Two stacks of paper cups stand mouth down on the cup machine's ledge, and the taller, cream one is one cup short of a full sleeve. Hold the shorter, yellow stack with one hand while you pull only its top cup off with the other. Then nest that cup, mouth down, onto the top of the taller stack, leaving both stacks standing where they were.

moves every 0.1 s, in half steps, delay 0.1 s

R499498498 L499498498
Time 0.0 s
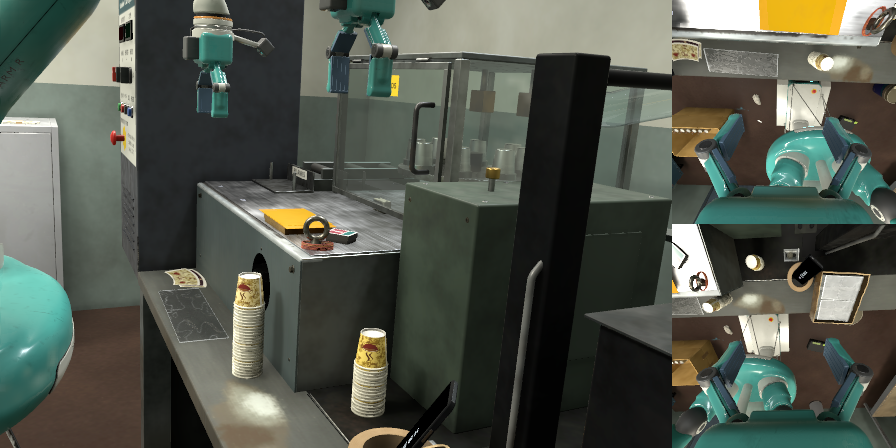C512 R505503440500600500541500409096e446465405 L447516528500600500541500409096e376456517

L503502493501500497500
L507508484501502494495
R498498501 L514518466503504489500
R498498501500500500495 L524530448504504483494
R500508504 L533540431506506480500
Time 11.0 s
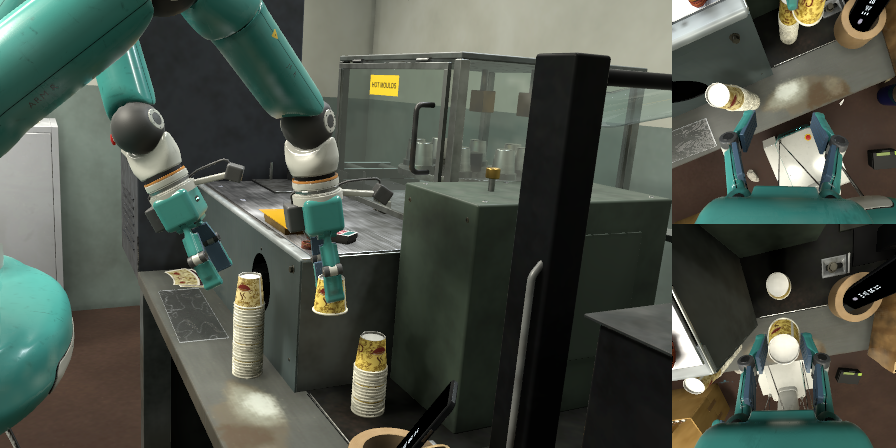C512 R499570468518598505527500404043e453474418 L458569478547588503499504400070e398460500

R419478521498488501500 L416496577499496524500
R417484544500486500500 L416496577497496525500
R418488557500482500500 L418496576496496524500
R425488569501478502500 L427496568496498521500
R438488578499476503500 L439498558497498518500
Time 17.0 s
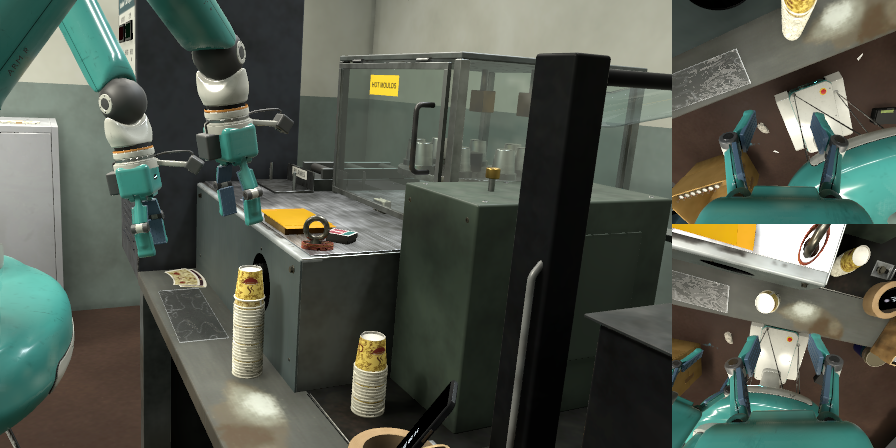C512 R466550489514598511563500422062e434461422 L428569506520598500502500400070e373456518

done
